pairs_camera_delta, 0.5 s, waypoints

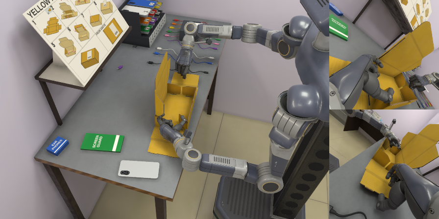R 108 -168 1507, -4 82 57, -26 54 -80, 29, tips 16 15 108, 16 76 107, 6 43 74, -9 40 66, -21 39 60. L 34 28 1266, 21 -66 72, 98 15 -15, 46, tips 18 -5 117, 15 -88 120, 7 -43 74, -10 -41 66, -22 -40 59. Base. Camera 1005, -2 -69 -73

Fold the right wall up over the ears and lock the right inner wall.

R: position x=-7 y=-2 z=-37 rotation rx=-14.6 ry=-2.7 rz=+2.6 grip=-6 thumb thumb_x=+0 thumb_y=+6 thumb_z=-3 index index_x=+0 index_y=+0 index_z=+0 middle middle_x=+0 middle_y=+0 middle_z=-1 ring ring_x=+0 ring_y=+0 ring_z=+0 little little_x=+0 little_y=+0 little_z=+0 | L: position x=-1 y=+9 z=+11 rotation rx=-0.6 ry=+0.2 rz=-0.1 grip=+8 thumb thumb_x=-19 thumb_y=+6 thumb_z=-3 index index_x=-5 index_y=-4 index_z=-1 middle middle_x=+0 middle_y=+0 middle_z=+0 ring ring_x=+0 ring_y=+0 ring_z=+0 little little_x=+0 little_y=+0 little_z=+0 | base forward=+0 left=+0 turn_left=+0.0
